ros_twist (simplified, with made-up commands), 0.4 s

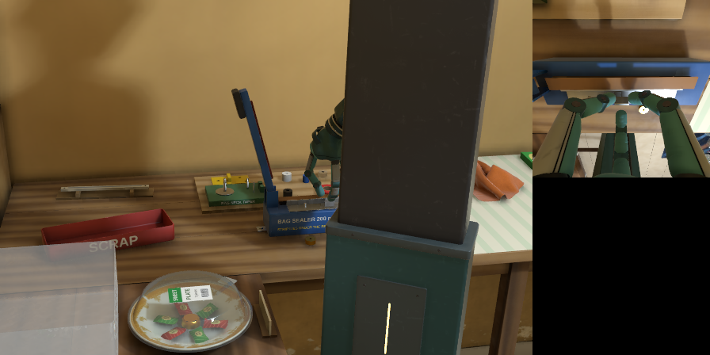R 339 256 98, -1 0 -100, 3 -100 0, 24, tips 0 -19 153, 18 10 152, -18 11 153. Base. Camera -1249 -185 834, 86 33 -39, 36 -93 1

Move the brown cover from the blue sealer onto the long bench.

twist: {linear: {x: 0.000, y: 0.001, z: -0.024}, angular: {x: 0.00, y: 0.00, z: 0.00}}
gripper: {position: 0.013}
thumb: {thumb_x: 0.000, thumb_y: 0.013, thumb_z: -0.005}
index: {index_x: -0.015, index_y: -0.009, index_z: -0.007}
middle: {middle_x: 0.015, middle_y: -0.009, middle_z: -0.006}
cmd_vel: {linear: {x: 0.000, y: 0.000}, angular: {z: 0.000}}
